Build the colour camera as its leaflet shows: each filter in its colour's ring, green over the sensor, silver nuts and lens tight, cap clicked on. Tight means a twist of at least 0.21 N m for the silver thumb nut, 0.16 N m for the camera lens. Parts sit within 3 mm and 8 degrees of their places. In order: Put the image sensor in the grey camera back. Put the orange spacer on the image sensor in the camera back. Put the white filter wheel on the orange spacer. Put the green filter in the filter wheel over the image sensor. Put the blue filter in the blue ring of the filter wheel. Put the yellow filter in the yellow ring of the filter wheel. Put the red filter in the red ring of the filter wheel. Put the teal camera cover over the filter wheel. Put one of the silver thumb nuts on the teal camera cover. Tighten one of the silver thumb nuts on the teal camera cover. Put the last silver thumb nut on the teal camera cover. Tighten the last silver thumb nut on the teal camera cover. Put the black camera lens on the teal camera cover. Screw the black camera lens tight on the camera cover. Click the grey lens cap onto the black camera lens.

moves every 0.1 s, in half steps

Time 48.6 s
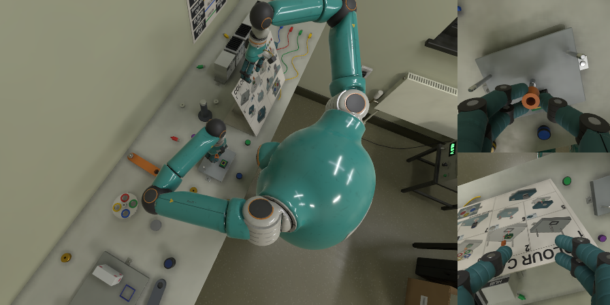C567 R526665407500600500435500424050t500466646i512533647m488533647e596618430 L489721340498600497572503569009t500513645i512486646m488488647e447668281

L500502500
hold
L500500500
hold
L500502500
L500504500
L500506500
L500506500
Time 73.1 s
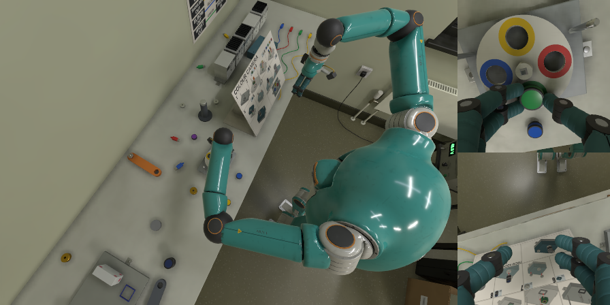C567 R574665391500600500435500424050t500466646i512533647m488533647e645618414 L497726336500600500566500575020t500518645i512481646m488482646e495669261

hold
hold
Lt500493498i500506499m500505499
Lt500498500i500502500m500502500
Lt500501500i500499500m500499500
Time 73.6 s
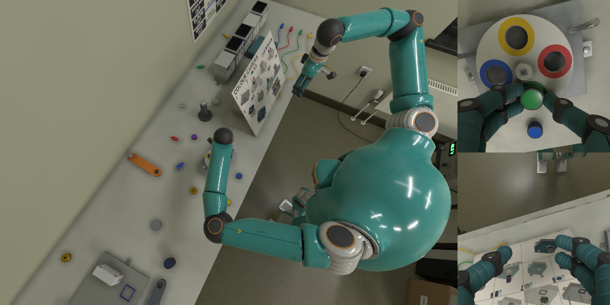C567 R574665391500600500435500424050t500466646i512533647m488533647e645618414 L497726336500600500566500575021t500519645i512480646m488481646e495669261

Lt500502500i500498500m500498500
Lt500502500i500497500m500497500
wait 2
Li500498500
Lt500501500
Lt500501499i500498500
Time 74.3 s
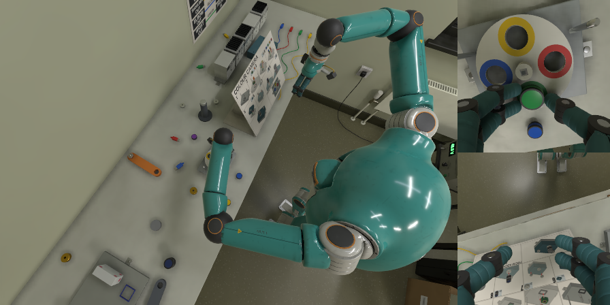C567 R574665391500600500435500424050t500466646i512533647m488533647e645618414 L497726336500600500566500575026t500521645i512477646m488478646e495669261

hold
hold
hold
L500488500
L504478497500498500500
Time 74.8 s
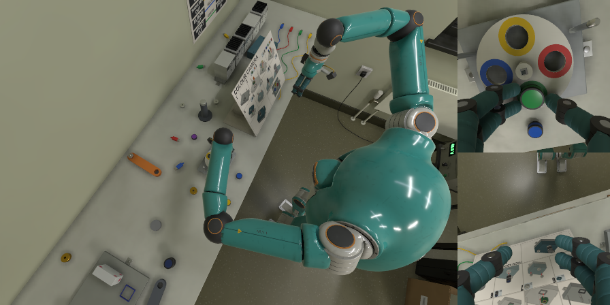C567 R574665391500600500435500424050t500466646i512533647m488533647e645618414 L497725335500600500566500575028t500522644i512476646m488478646e495668261

L520476485500494500500t500501501i500501500
L542486470500490500500t500502501m500499500
L566512453500484500500i500500501
L581536441500478500500m500499500
L564548453500480498500m500499500
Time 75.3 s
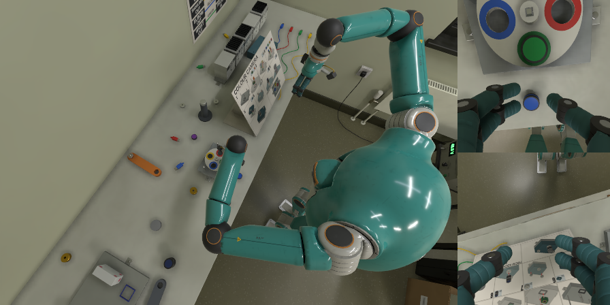C567 R574665391500600500435500424050t500466646i512533647m488533647e645618414 L510726326499600500556500583030t500524645i512476647m488477646e494670253

L537546473500486498500
L517530490
hold
hold
hold
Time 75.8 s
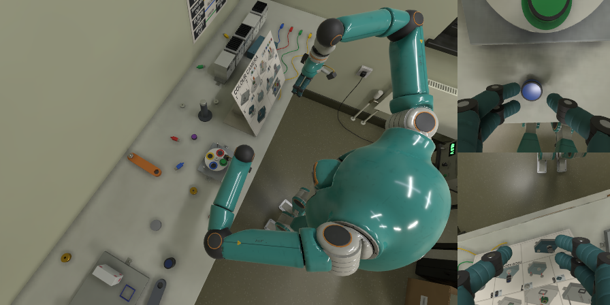C567 R574664391500600500435500424050t500466646i512533647m488533647e645618414 L516733322500600500551500586030t500524645i512476647m488477646e495674251

L498512500t500504500i500497500m500497500
L498524500
L498524500
L498516500
L500508500
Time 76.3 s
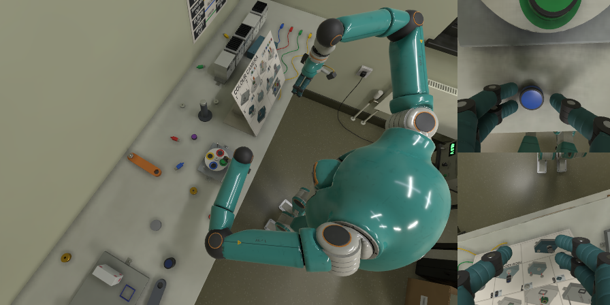C567 R574665391500600500435500424050t500466646i512533647m488533647e645618414 L515737322500600500551500586037t500528645i512473647m488474647e496676251

hold
hold
Lt500496500i500505500m500504500
Lt500489500i500506500m500510500
Lm500505500
Lt500496500i500506500m500505500
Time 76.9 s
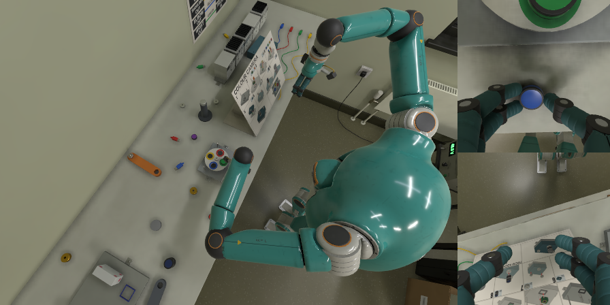C567 R574665391500600500435500424050t500466646i512533647m488533647e645618414 L515737322500600500551500586023t500519645i512478647m488480647e496676251

Lt500501500i500506500m500501500
Lt500497499i500503499m500504499
Lt500491497i500504498m500506498
Lt500492498i500502499m500504499
Lt500493498i500504499m500504499
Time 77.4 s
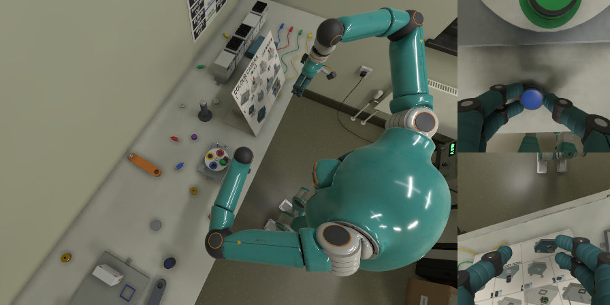C567 R574665391500600500435500424050t500466646i512533647m488533647e645618414 L515737322500600500551500586021t500519645i512480647m488481647e496676251

Li500505498m500505498
Lt500492498i500506498m500507498
hold
Lm500506498
L500496500500498500500
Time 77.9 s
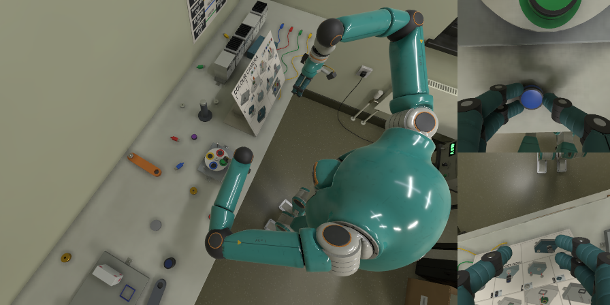C567 R574665391500600500435500424050t500466646i512533647m488533647e645618414 L515737322500600500551500586020t500518646i512480647m488481646e496676251

L500474500500494500500
L496446501500488500500
L484424504500464500500
L469416512498442500500
L442432522498432500500
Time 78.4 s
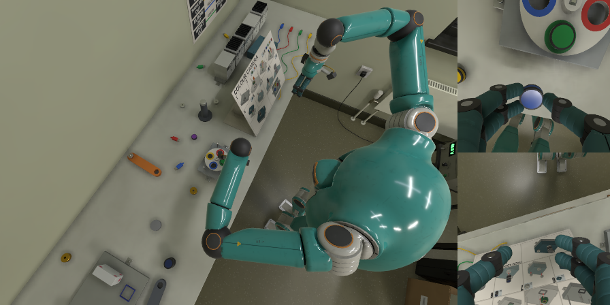C567 R574664391500600500435500424050t500466646i512533647m488533647e645618414 L510720324500600500520500598020t500518646i512480647m488481646e494669252

L421456529500430500500t500491496i500507498m500507498
L409476532500430500500t500490496m500508498
L410492534500434500500
L431506527500450500500
L456514518500468502500t500490496i500508497m500509497
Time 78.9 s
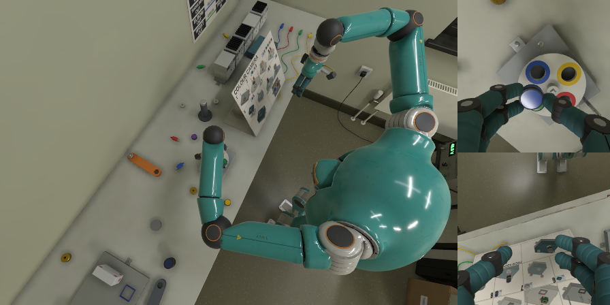C567 R574665391500600500435500424050t500466646i512533647m488533647e645618414 L488716332501600500463500593020t500518645i512480647m488481647e494666258

L479512507500484502500
L492504501
Li500508498
L500500500
L500502500
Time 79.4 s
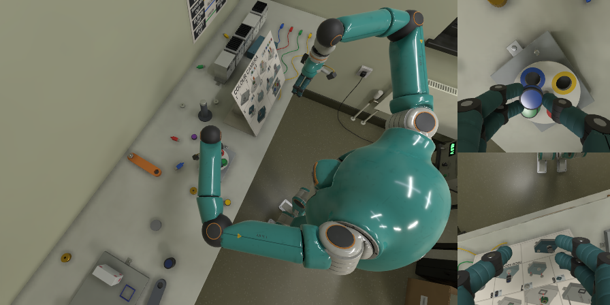C567 R574665391500600500435500424050t500466646i512533647m488533647e645618414 L486717332500600500459500591020t500518645i512480647m488482647e494666259

L494512499500500498500
L489522495501500496500
L489528495501500496500
L492526497
L498520500
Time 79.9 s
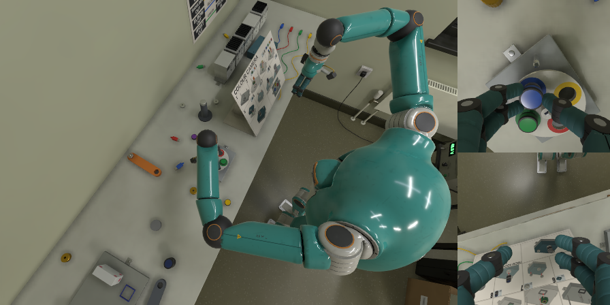C567 R574665391500600500435500424050t500466646i512533647m488533647e645618414 L484724332503600500459501591020t500518645i512480647m488482647e495669258

L500514500
L500512500
L500510500
L500506500
L500504500
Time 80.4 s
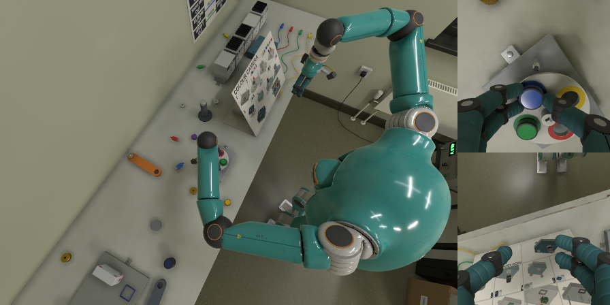C567 R574665391500600500435500424050t500466646i512533647m488533647e645618414 L484726332503600500459501591020t500518645i512480647m488482647e495670258

hold
hold
Lt500492497i500506498m500507498
Lt500497499i500502499m500502499
Lt500501500i500499500m500499500
Lt500502500i500498500m500498500
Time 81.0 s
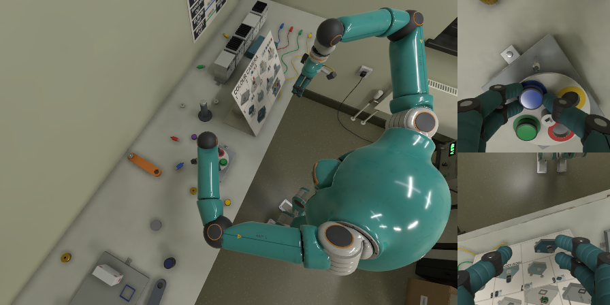C567 R574665391500600500435500424050t500466646i512533647m488533647e645618414 L484726332502600501459501591022t500519645i512479647m488480647e495670258

Lt500503500i500497500m500497500
L500500500t500504500i500497500m500497500
hold
Lt500503500i500499500
hold
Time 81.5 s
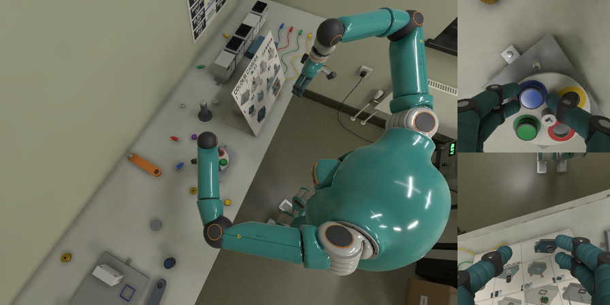C567 R574665391500600500435500424050t500466646i512533647m488533647e645618414 L484726332503600501459501591029t500523645i512476647m488477647e495670258

hold
hold
L500488500
L502478498500502500500
L509474479500512500500
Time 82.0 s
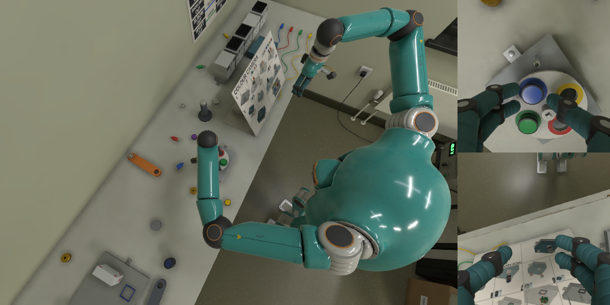C567 R574665391500600500435500424050t500466646i512533647m488533647e645618414 L485723331502600500461500592030t500524645i512476647m488477647e495669258

L520478455500524500500i500501500
L529492430500548500500
L537508412500570500500
L540518408500578500500
L540524408500580500500t500504501i500497500m500497500
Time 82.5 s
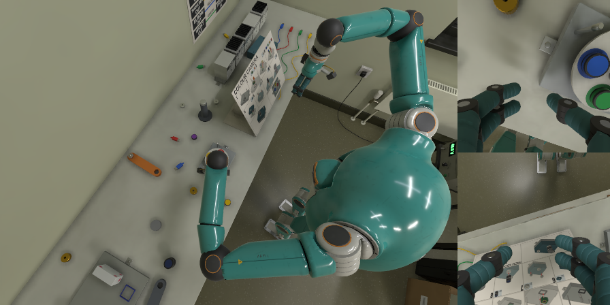C567 R574665391500600500435500424050t500466646i512533647m488533647e645618414 L494724310501600500517500598030t500524645i512477647m488477647e494666238

L540530408500580500500
L539532414502576500500t500503500
L530534434502556500500
L519532457500534500500
L509520479498516498500
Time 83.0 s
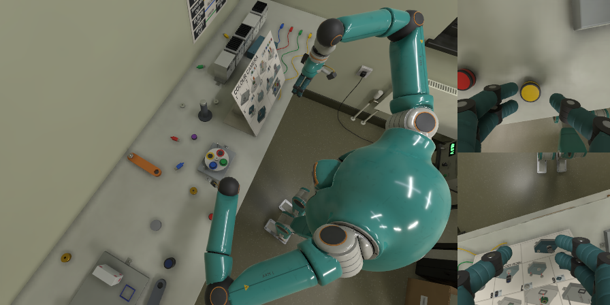C567 R574665391500600500435500424050t500466646i512533647m488533647e645618414 L502732291500600500565500576036t500527645i512474647m488474647e498663219

hold
L498500500500500500500
hold
L500502500
L500514500
L498524500
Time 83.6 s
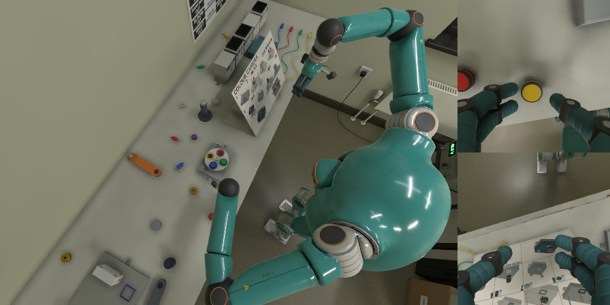C567 R574664391500600500435500424050t500466646i512533647m488533647e645618414 L502734291500600500565500576036t500527645i512474647m488474647e499664218

L498522500
L500516500
L500510500
hold
hold
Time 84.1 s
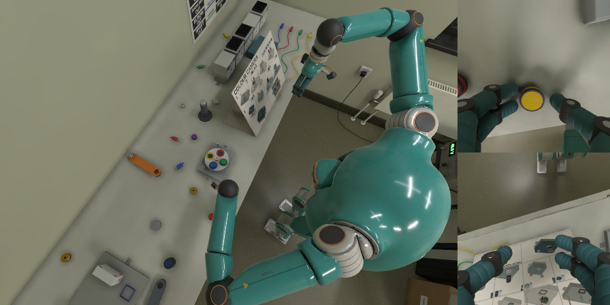C567 R574665391500600500435500424050t500466646i512533647m488533647e645618414 L502738291500600500565500576036t500527645i512474647m488474647e499666218

Lt500496500i500505500m500505500
Lt500490500i500506500m500506500
hold
Lt500495500i500506500m500506500
Lt500499500i500501500m500501500
Lt500496499i500503499m500504499
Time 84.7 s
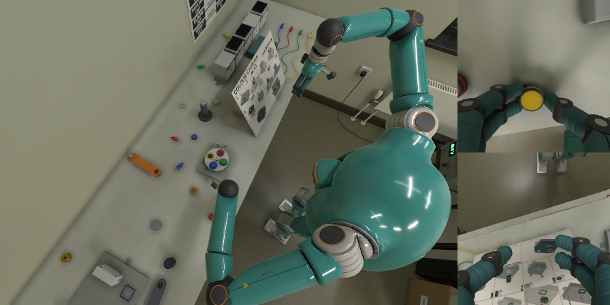C567 R574665391500600500435500424050t500466646i512533647m488533647e645618414 L502738291500600500565500576023t500520646i512480647m488480647e499666218

Lt500492497i500506498m500506498
Lt500489496i500508497m500508497
Lm500508497
Lt500489496i500508497m500509497
hold
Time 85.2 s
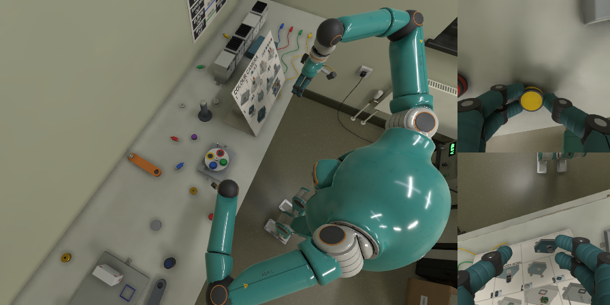C567 R574665391500600500435500424050t500466646i512533647m488533647e645618414 L502738291500600500565500576020t500518645i512481646m488481646e499666218

Li500508498
hold
L498494502
L494470515
L488442530500502500500
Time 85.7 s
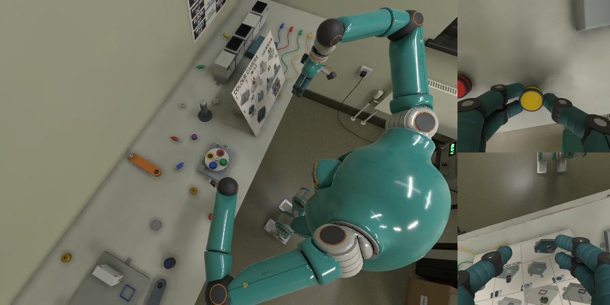C567 R574665391500600500435500424050t500466646i512533647m488533647e645618414 L501733293500600500565500576020t500518645i512481646m488481646e498665219

L480422551500506500500
L473410570500510500500
L469412583500510500500
L466422591500510500500
L461442602500512500500
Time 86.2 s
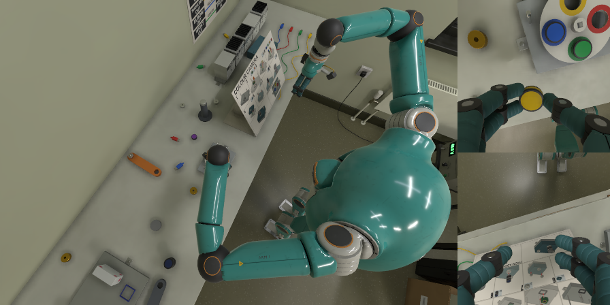C567 R574665391500600500435500424050t500466646i512533647m488533647e644618414 L493710315500600500572500570020t500518645i512481647m488481646e493660238

L458464610500512500500
L458498612500510502500
L462526606500510502500
L471546572500508502500
L485552538
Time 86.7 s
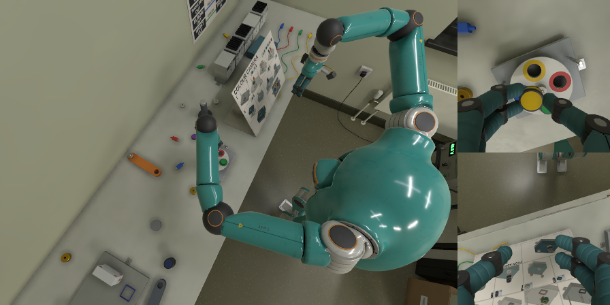C567 R574665391500600500435500424050t500466646i512533647m488533647e644618414 L483714340501600499578500563020t500518645i512481647m488481646e495662267

L494536513502502502500
hold
hold
hold
L495514507
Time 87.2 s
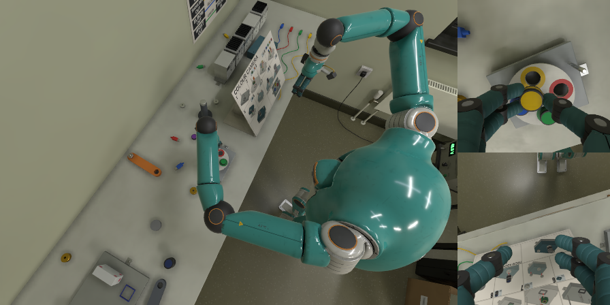C567 R574665391500600500435500424050t500466646i512533647m488533647e645618414 L482717341500600500578500563020t500518645i512481647m488481646e496664268

L491528511
L493532509
L495528507
L499522504
L500516502
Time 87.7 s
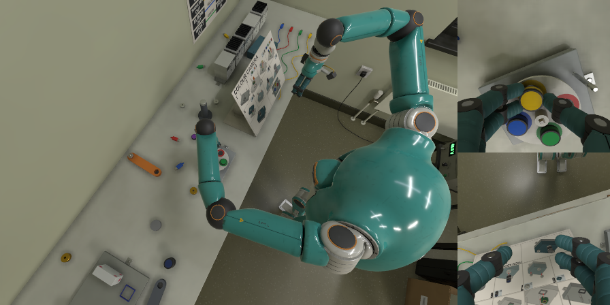C567 R574665391500600500435500424050t500466646i512533647m488533647e645618414 L481725343500600500578500562020t500518645i512481647m488481646e497667271

L500510500
L500508500
L500506500
L500506500
hold
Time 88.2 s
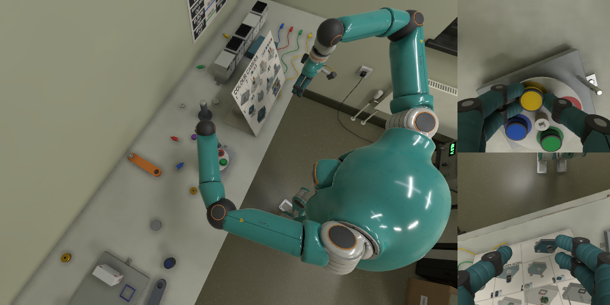C567 R575665391500600500435500424050t500466646i512533647m488533647e645618414 L481726343500600500578500563020t500518645i512481647m488481646e497668271

hold
L500504500t500492497i500506498m500507498
L500502500t500497499i500502499m500502499
Lt500501500i500499500m500499500
Lt500502500i500498500m500498500
Lt500504500i500497500m500497500
Li500497500m500497500
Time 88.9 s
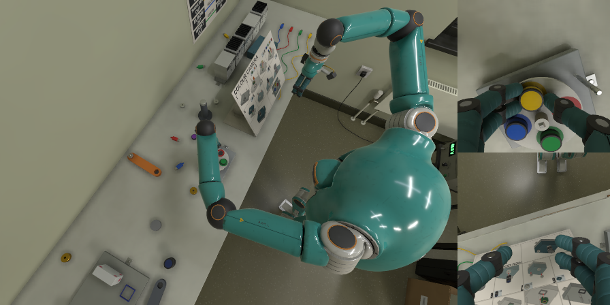C567 R574665391500600500435500424050t500466646i512533647m488533647e645618414 L481726343500600500578500563024t500520645i512479647m488479646e497668271

L500500500t500503500i500497500m500497500
L500490500m500497500
L500476498500498500500t500502500i500499500
L499454492500488500500m500500501
L499434480500476500500m500501500
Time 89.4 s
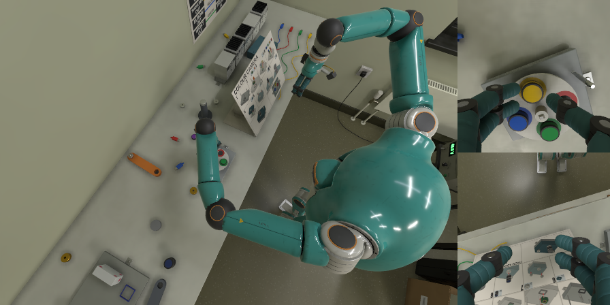C567 R574665391500600500435500424050t500466646i512533647m488533647e645618414 L481721343500600500575500566030t500523645i512476647m488476646e496665270

L503428445500456500500t500501501m500501500
L504438409500438500500t500504501i500497500m500498500
L503462387498430500500m500497500
L504484376498428498500t500503500
L505506372500426498500
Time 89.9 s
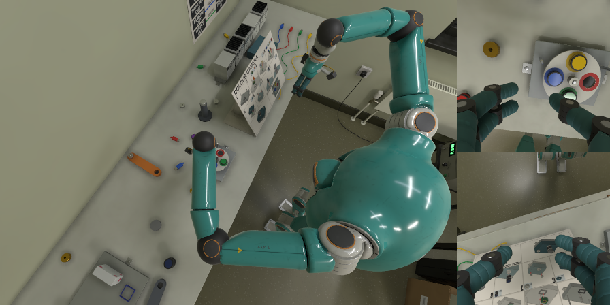C567 R574665391500600500435500424050t500466646i512533647m488533647e645618414 L482707318499600500529500596036t500527646i512474647m488474647e492659245

L506522374500426498500
L506542380498428498500
L505560388498428498500
L505576400500428498500
L505584413500430500500
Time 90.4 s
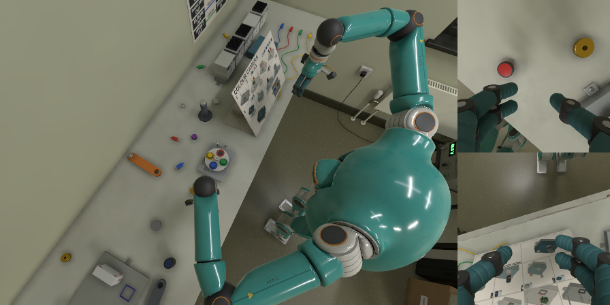C567 R574665391500600500435500424050t500466646i512533647m488533647e645618414 L484721286500600500460500592037t500528646i512473647m488473647e500656214

L503574433498448500500
L502554455498468498500
L501530478500486500500
L501510492500496500500
L500500500
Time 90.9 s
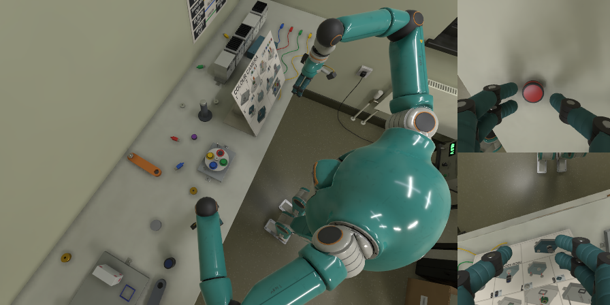C567 R574665391500600500435500424050t500466646i512533647m488533647e645618414 L484733275500600500436500577037t500528646i512473647m488473647e504656206

hold
hold
hold
L500512502
L500522502500502500500
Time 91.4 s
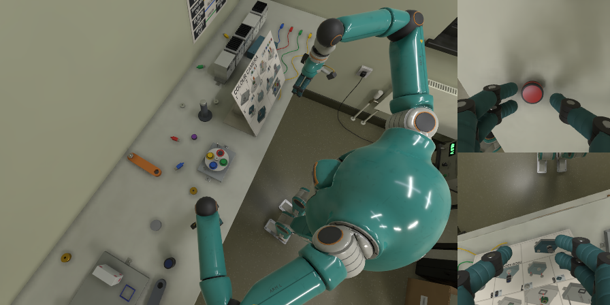C567 R574664391500600500435500424050t500466646i512533647m488533647e645618414 L484735276500600500437501577037t500528646i512473647m488473647e503657207

L500522500
L500516500
hold
L500502500
Lt500496500i500504500m500504500
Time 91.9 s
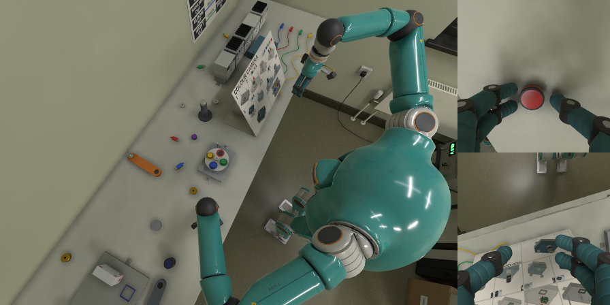C567 R574665391500600500435500424050t500466646i512533647m488533647e645618414 L484737276500600499437501578037t500528646i512473647m488474647e503659207

Lt500492500i500507500m500507500
Lt500496499i500503499m500503499
Lt500497500i500503500m500502500
Lt500495500i500505500m500504500
Lt500496500i500504500
Lt500499500i500505500m500504500
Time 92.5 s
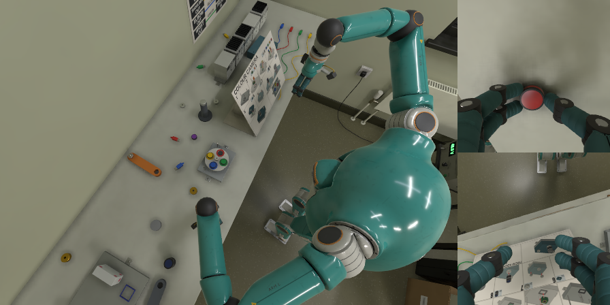C567 R574665391500600500435500424050t500466646i512533647m488533647e645618414 L484737276500600499437501578022t500520646i512480647m488480646e503659207

Lt500498499i500502499m500501500
Lt500493498i500505499m500503499
Lt500488496i500507497m500506498
Li500508497
Lt500489496i500510497m500508497
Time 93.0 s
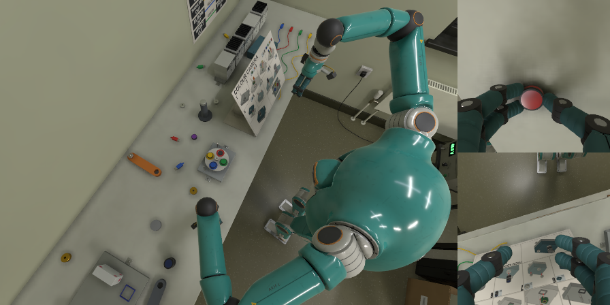C567 R574665391500600500435500424050t500466646i512533647m488533647e645618414 L484737276500600499437501578020t500518645i512481646m488481646e503659207

Lt500493498i500507498m500505498
hold
hold
L504476499500498500500
L510452501500494500500
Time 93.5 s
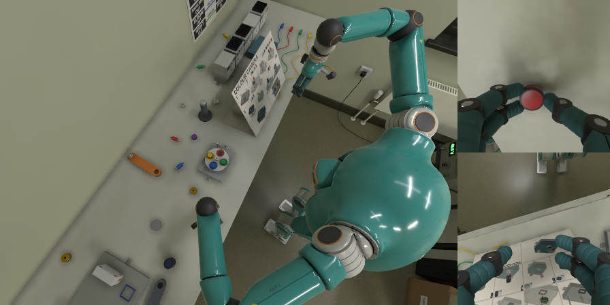C567 R574665391500600500435500424050t500466646i512533647m488533647e645618414 L485734276500600500436500577020t500519645i512481646m488482646e503658207

L523436503500472500500
L535430505500448500500
L545430506500440500500
L547434506500440500500t500490497i500508498m500506499
L539448505500450500500t500489496i500509497m500507498
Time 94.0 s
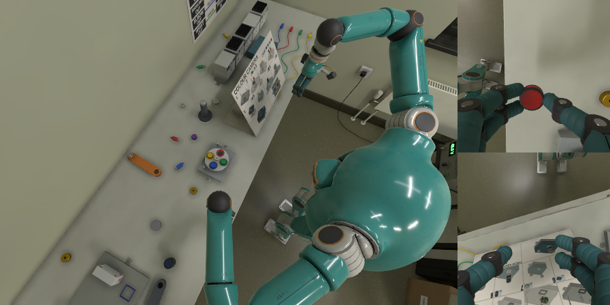C567 R574665391500600500435500424050t500466646i512533647m488533647e645618414 L496715277499600500408499539020t500518645i512481647m488481646e505648204

L529464502500464498500
L516482502500482498500t500491497i500508498m500506498
L504494501t500493497i500507498m500505498
hold
hold
